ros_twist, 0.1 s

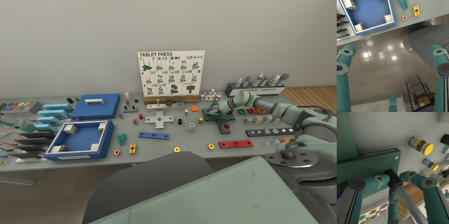R 479 -468 52, 40 41 -82, 58 57 57, 26, tips 0 -16 145, 19 12 146, -21 13 149. L 329 328 451, 0 0 -100, 0 -100 0, 142, tips 0 82 147, 71 -41 147, -71 -41 147. Base. Camera 96 -25 680, 59 -20 -78, -31 -95 0

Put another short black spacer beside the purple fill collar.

right_twist: {linear: {x: -0.047, y: -0.057, z: 0.122}, angular: {x: -0.04, y: -0.02, z: 0.06}}
right_gripper: {position: 0.038}
right_thumb: {thumb_x: 0.000, thumb_y: -0.082, thumb_z: 0.004}
right_index: {index_x: 0.052, index_y: 0.028, index_z: 0.000}
right_middle: {middle_x: -0.056, middle_y: 0.029, middle_z: -0.005}
left_twist: {linear: {x: 0.000, y: 0.000, z: 0.000}, angular: {x: 0.00, y: 0.00, z: 0.00}}
left_gripper: {position: 0.142}
left_thumb: {thumb_x: 0.000, thumb_y: 0.000, thumb_z: 0.000}
left_index: {index_x: 0.000, index_y: 0.000, index_z: 0.000}
left_middle: {middle_x: 0.000, middle_y: 0.000, middle_z: 0.000}
cmd_vel: {linear: {x: 0.000, y: 0.000}, angular: {z: 0.00}}
